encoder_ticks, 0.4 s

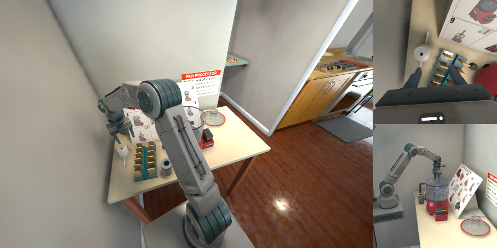R joints -4 33 23 88 -15 63 21, 581 183 158, -1 -2 -100, 18 -98 2, 69. Torso joints 554. Base. Camera -2 110 685, 66 -36 -66, -48 -88 0
2007,2426,2314,3048,1877,2761,2282,69,554,0,0,2048

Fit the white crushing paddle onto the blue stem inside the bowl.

1972,2520,2338,3007,1828,2712,2264,69,553,0,0,2048
